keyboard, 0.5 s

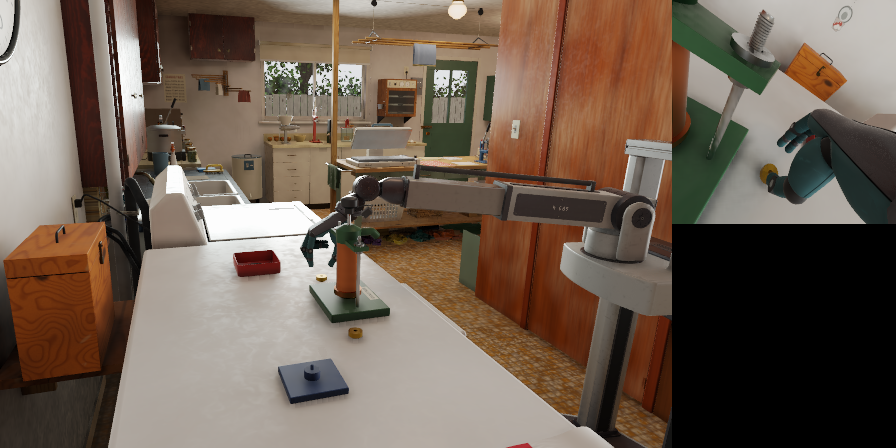R -34 417 1215, -6 99 -9, -98 -7 -18, 39, tips 15 20 122, 23 74 123, 6 74 123, -9 32 78, -18 32 70. Base. Camera 1414, 0 25 97, 100 -2 0

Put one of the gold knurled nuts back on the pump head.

> a2 f9 w5 i7 q7 l2 x1
